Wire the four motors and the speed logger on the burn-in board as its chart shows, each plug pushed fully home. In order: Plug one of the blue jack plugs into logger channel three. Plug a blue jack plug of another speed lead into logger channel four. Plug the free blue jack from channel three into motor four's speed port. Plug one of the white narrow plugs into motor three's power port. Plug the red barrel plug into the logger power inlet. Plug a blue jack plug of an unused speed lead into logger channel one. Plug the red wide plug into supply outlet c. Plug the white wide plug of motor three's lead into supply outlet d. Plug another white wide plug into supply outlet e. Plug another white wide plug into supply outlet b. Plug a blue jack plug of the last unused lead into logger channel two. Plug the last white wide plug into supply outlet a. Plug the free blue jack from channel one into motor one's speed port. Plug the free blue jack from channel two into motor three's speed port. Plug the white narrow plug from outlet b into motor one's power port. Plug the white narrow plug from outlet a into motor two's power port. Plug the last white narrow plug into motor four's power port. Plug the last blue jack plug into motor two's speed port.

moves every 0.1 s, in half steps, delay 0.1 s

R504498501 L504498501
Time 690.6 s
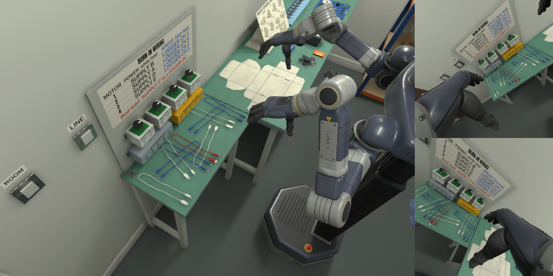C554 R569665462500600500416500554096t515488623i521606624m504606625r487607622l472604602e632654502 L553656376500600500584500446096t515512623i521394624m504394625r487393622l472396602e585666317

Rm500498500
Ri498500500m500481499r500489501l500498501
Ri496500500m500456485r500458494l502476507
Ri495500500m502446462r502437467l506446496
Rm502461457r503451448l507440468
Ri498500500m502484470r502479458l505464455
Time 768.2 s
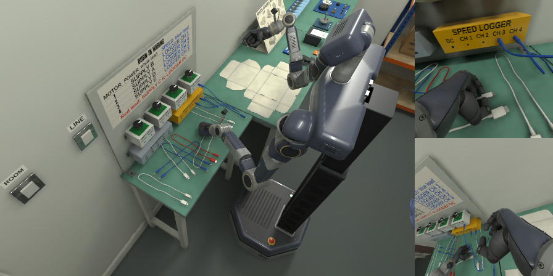C554 R557711548446548431433525570006t517532606i518563608m506543574r490540566l479539560e626740520 L508804485515588545595500468002t518466606i519442608m507456566r490458558l479459553e559756381

Lt500504502i500497500
L501504497t500503500
hold
Li499497501
hold
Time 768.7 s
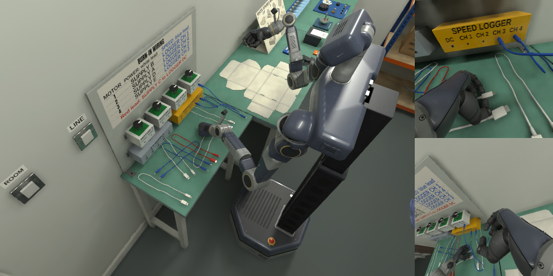C554 R557711548446548431433525570006t517532606i518563608m506543574r490540566l479539560e626740520 L508805485515588545595500468006t518469605i519440607m507456566r490458558l479459553e559756382

Li499496501
hold
Lt499499501i499500501m500501509r500502508l500502507
Lt499497501i500504501
Lt499496501
Lt500495500i501505500
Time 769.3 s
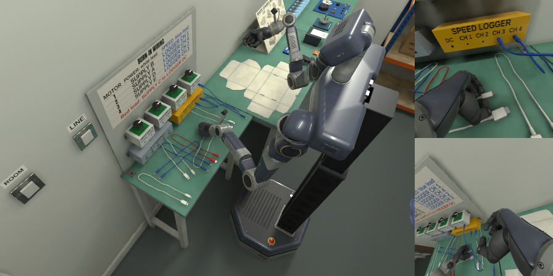C554 R557711548446548431433525570006t517532606i518563608m506543574r490540566l479539560e626740520 L508805485515588545595500468004t518468606i518440608m507457574r490460565l478461559e559756382

Li501505500
Lt500497498i501504498m500500499
Lt500492495i501508494m500500497r500500497l501499498
Lt501487492i502512491
Lm500500497r500500497l501500497
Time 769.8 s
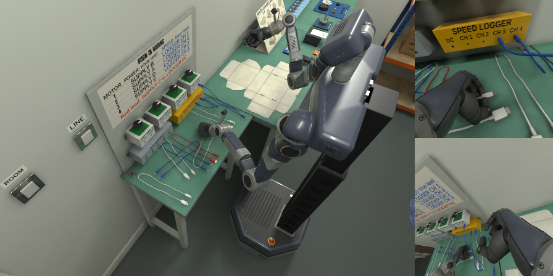C554 R557711548446548431433526570006t517532606i518563608m506543574r490540566l479539560e626740520 L508805485515588545595500468002t518466606i519443607m507457572r490460564l479461558e559756382

L503500498t501486494i502513493m500500497r500500497l500500498
L502494499t500487494m500500497l500500498
L501488497t500488494m500500497r500500497l500500498
L501482497t501492496i501509495m500500497r500500497l501499498
L501476497t501495497i501507496m500500497l500499498
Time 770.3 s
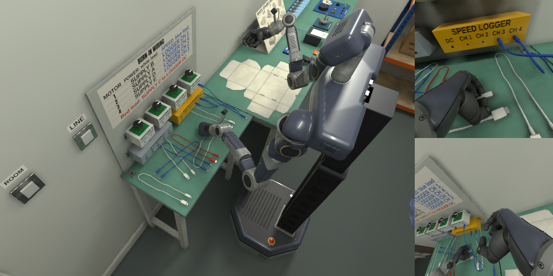C554 R556711548446548431433526570006t517532606i518563608m506543574r490540566l479539560e626740520 L508804485515588545595500468001t517466606i518442608m507457568r491460560l479460555e559756381

L501472497m500500497r499499497l500499498
L496464498501496502500m500500497l500500498
L490454499503488501500m500499498l500499498
L477442497508480502500
L464434493514472504500m500499499r500498499l500499499
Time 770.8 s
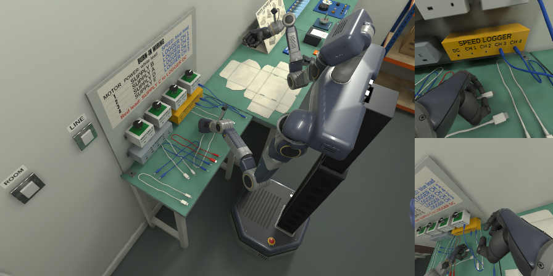C554 R557711548446548431433525570006t517532606i518563608m506543574r490540566l479539560e626740520 L506794485512587547597501474002t518466606i518443608m507456563r490459557l478459552e559756382

L454430490515460505500
L450430490516452507500e479494515
L453432488513446506500t501494497i502508495r500499500
L459434485506444503500t501492497i502509495
L468438481503442498500t501490496i502511494
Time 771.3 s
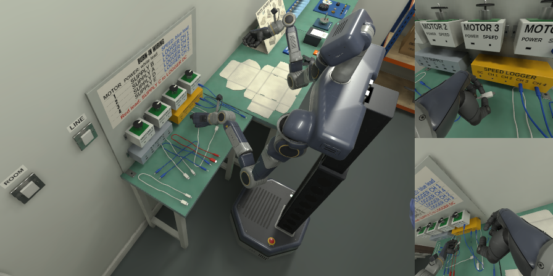C554 R557711548446548431433525570006t517532606i518563608m506543574r490540566l479539560e626740520 L493775483484581557598507517002t518466606i519443608m507455563r490457556l478458551e553754388

L476440479501440495500t501489495i502512493
L484440477499440491500t501487493i503513492
L489440477498442485500
L491448477498448480500
L492456482500454479500
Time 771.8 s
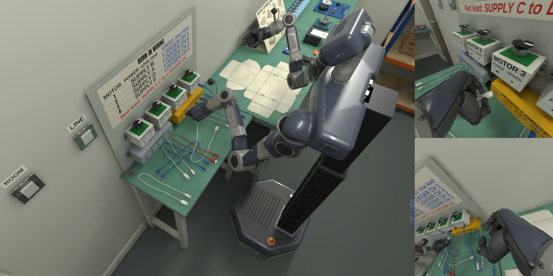C554 R557711548446548431433526570006t517532606i518563608m506543574r490540566l479539560e626740520 L486758477463582543574499567002t518466606i518443608m507455563r490457556l478458551e542745405

L487472489501464481500
L480486498500474484500
L479498500499482491500t501490495i503511493
L484504505500490496500t500494497i501507496m500499500r500499499
L490504503t500495498
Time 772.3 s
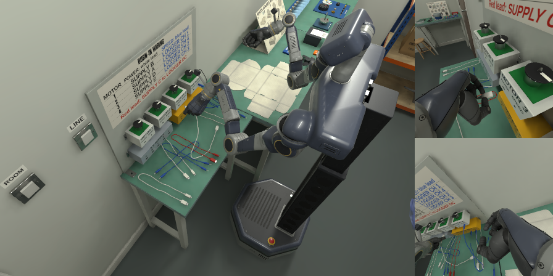C554 R556711548446548431433526570006t517532606i518563608m506543574r490540566l479539560e626740520 L481754476464587532553491585002t518466606i522443608m507455563r490457556l478458551e538737415

L497500499502498499500
Li501506496
hold
hold
hold
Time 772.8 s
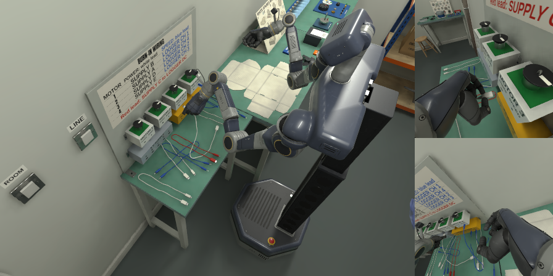C554 R557711548446548431433525570006t517532606i518563608m506543574r490540566l479539560e626740520 L480754476464588532551490585002t518466606i519443608m507454563r490456555l478458551e538737416

hold
hold
hold
hold
hold
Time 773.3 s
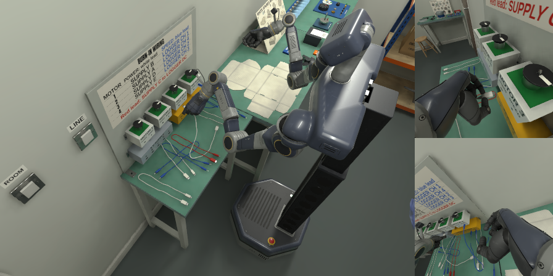C554 R557711548446548431433526570006t517532606i518563608m506543574r490540566l479539560e626740520 L480754476464588532551490585002t518466606i519443608m507454563r490456555l478458551e538737416

hold
L493498500493496500500
L488498503484492500500
L487498505482492501500
L488498503484492500500
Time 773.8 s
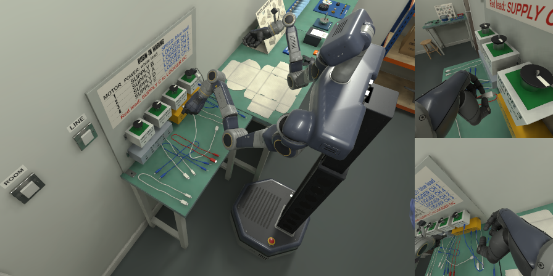C554 R557711548446548431433525570006t517532606i518563608m506543574r490540566l479539560e626740520 L479754477463590524548496588003t518466606i519443608m507454563r490456555l478458551e536732420

L489498502491494501500
L493498500
L496498500
L496498500
L497500499500500500500
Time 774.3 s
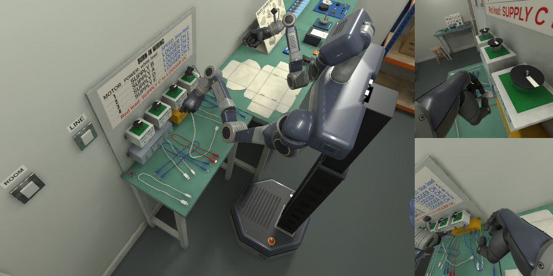C554 R557711548446548431433525570006t517532606i518563608m506543574r490540566l479539560e626740520 L476754478462591517545502589003t518466606i519443608m507454563r490456555l478458551e535729423

L498498501
L497498502500498500500
L497498502t502493497i501507496
Lt502492496i501508495
Lt502491496i502510495
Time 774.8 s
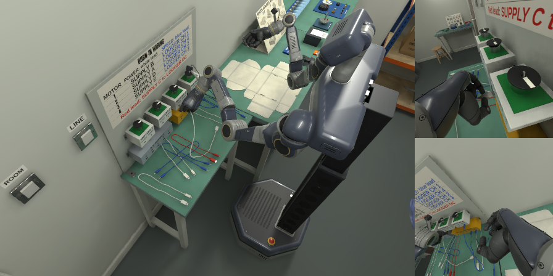C554 R557711548446548431433525570006t517532606i518563608m506543574r490540566l479539560e626740520 L476754478462591517544502590003t518466606i518443608m507454563r490456555l478458551e535728425

Lt502489495i502511494
Lt502488494i502512493
Lt502484491i503515490r500501501
L497500499501498502500t504478486i505520485m500501500
L496500500502496503500t504477485i505521484
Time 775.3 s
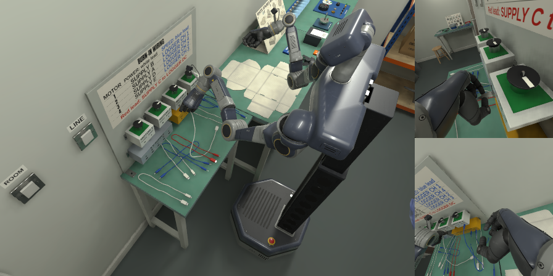C554 R557711548446548431433525570006t517532606i518563608m506543574r490540566l479539560e626740520 L476754479462591517544502590002t518466606i519443608m507454563r490457556l478458551e535728425

L492498502503496505500t504476485i505522484
L490498503504496507500
L489496504r499499499
L487498505501498502500
L485498506
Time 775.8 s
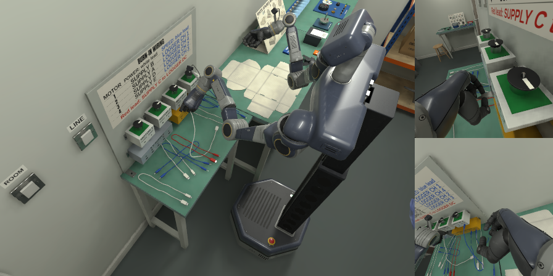C554 R557711548446548431433525570006t517532606i518563608m506543574r490540566l479539560e626740520 L475754479458589517541502591002t517465606i518442608m507455563r490457556l478458551e536727426

L485498506501498502500
hold
hold
Li506523482
hold
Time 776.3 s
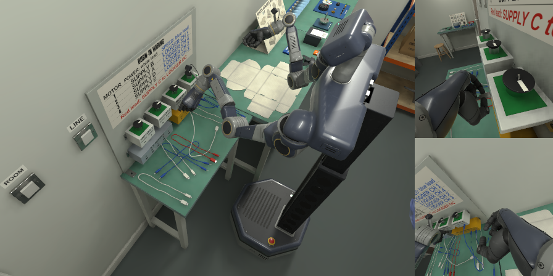C554 R557711548446548431433525570006t517532606i518563608m506543574r490540566l479539560e626740520 L473754480457589516539502592001t516465606i518442609m507455563r490457556l478458551e535726427

hold
hold
L495496499
L494496497
L492496498
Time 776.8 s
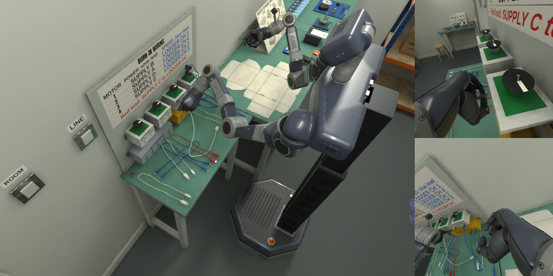C554 R557711548446548431433525570006t517532606i518563608m506543574r490540566l479539560e626740520 L473754480457589516540502592001t515465606i518442609m507455563r490457556l478458551e535726427

L490496499
L491496501
L489496502
hold
hold
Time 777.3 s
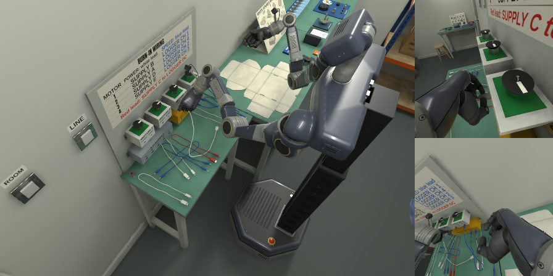C554 R557711548446548431433525570006t517532606i518563608m506543574r490540566l479539560e626740520 L473754480457589516540502592001t515465606i518442609m507455563r490457556l478458551e535725427

hold
L496498500t506482489i504518487
L499498498t502494497i501507496
L501498497t500501500i500499500
Lt500502500i500498500
L502492496t500504501i500496500
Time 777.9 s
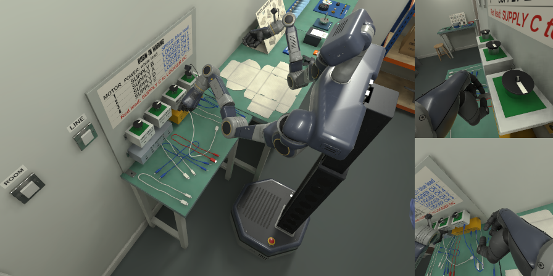C554 R556711548446548431433526570006t517532606i518563608m506543574r490540566l479539560e626740520 L473754480457589517540502592002t515465606i518442609m507455563r490457556l478458551e535726427

L505482493t500505501i499496500
L512472488t500503500i499496500m500500501r500501501l500500501e491496496
L519466484t502500500m500501506r500502504l500502504
L530466480i500499499m500502507r500501503l500501503
L539472475500504500500t502499500i500500499m500501507r500502506l501502505e521526492
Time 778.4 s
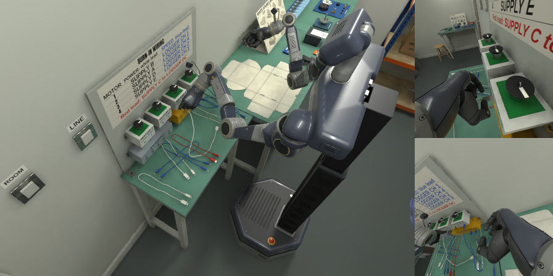C554 R557711548446548431433526570006t517532606i518563608m506543574r490540566l479539560e626740520 L476747478457589517540502592009t515470607i517436609m507456566r490458558l478459553e534727425

L539484472502518499500m500500506r500500504l501500503e527546475
L537496469502534496500t501500500r500500504l500500503
L537508460505550493500r500500502l500500502
L539520456508560490500r500500502
L537526457509566488500l501500501
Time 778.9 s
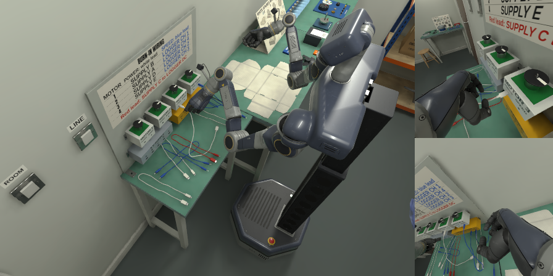C554 R557711548446548431433526570006t517532606i518563608m506543574r490540566l479539560e626740520 L487746470468589531566497575008t517469607i518436608m507457574r490459564l478460558e541743408

L535528461506568487500r500500501l501500501
L531528466504568486500r500501501
L527530468504568486500l500501501
L526530469503568489500r500501501
L524530470501568490500
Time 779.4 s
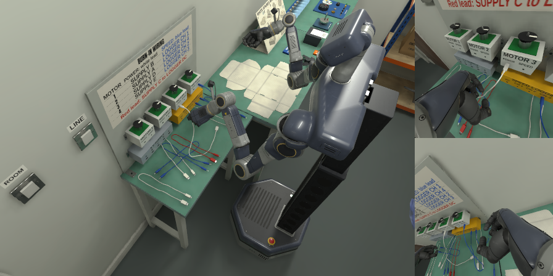C554 R557711548446548431433526570006t517532606i518563608m506543574r490540566l479539560e626740520 L497754461506589545597483520008t517469607i518436608m507457574r490460566l478461560e553754389

L522532471498568489500
L521532472498568492500
L522534473496570493500
L522536473496570493500
L523536475497570495500
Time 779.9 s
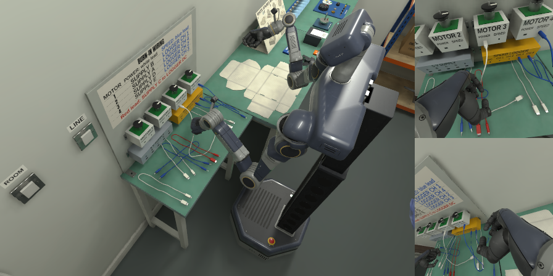C554 R557711548446548431433525570006t517532606i518563608m506543574r490540566l479539560e626740520 L504764453539588527587475457008t517469607i518436608m507457574r490460566l478461560e556755383

L521538476498570497500
L521540476499570498500e475492489
L521540476500568500500
L524544477502568499500
L523548480503570498500
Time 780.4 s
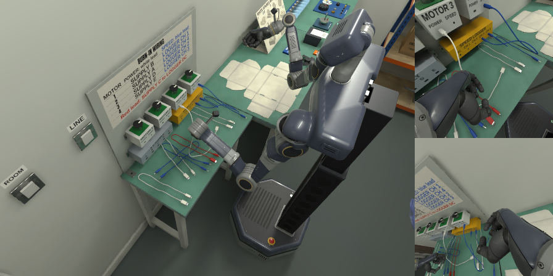C554 R556711548446548431433526570006t517532606i518563608m506543574r490540566l479539560e626740520 L510774447549587499547472416008t517469607i518436608m507457574r490460566l478461560e551753382

L522554478506568499500
L522558478510566497500
L521560481511558496500
L516556484511550496500
L514550487510540497500
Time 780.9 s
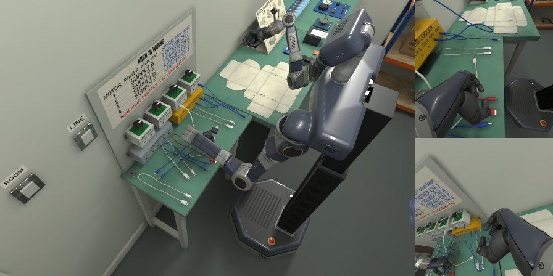C554 R556711548446548431433526570006t517532606i518563608m506543574r490540566l479539560e626740520 L516789441543587475488478403008t517469607i518436608m507457574r490460566l478461560e547752382

L509542492507530496500
L506530494503520498500
L502518496502514499500
hold
hold
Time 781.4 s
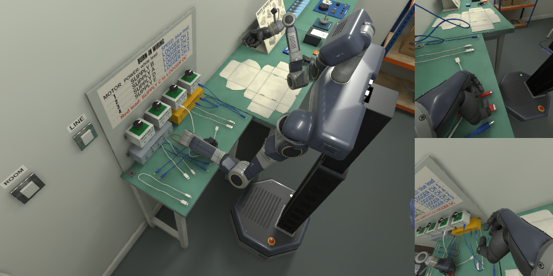C554 R556711548446548431433526570006t517532606i518563608m506543574r490540566l479539560e626740520 L517800438538587468461484409008t517469607i518436608m507457574r490460566l478461560e543750383

hold
L506504503
L509508507
L510506506
L507506505
